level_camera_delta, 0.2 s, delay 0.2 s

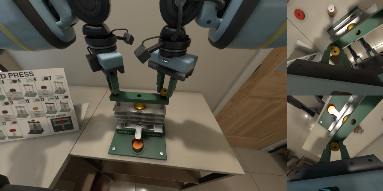R 68 198 241, 0 100 0, -71 0 71, 27. L -100 197 257, 0 100 0, 58 0 -82, 27. Base. Head 5 42. Camera 450, 0 67 74, 100 0 0

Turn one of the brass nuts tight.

R500500501500598500490 L500501501500598500490 B500500500
